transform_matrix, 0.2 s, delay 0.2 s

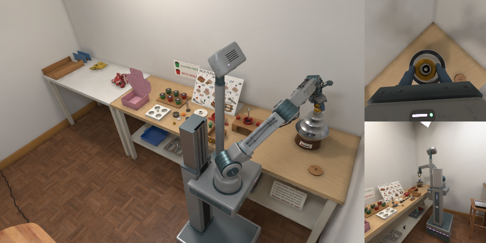R 317 675 1093, 27 36 -90, 78 -62 -1, 55. Base. Camera 446 -749 2069, -51 58 -64, 80 60 -10
matrix: 0.562 0.783 0.268 0.317 0.697 -0.622 0.356 0.675 0.445 -0.013 -0.895 1.093; gripper: 0.055
base: 0.000 0.000 0.000

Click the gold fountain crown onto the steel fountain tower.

matrix: 0.561 0.783 0.269 0.317 0.702 -0.622 0.345 0.675 0.438 -0.005 -0.899 1.097; gripper: 0.045
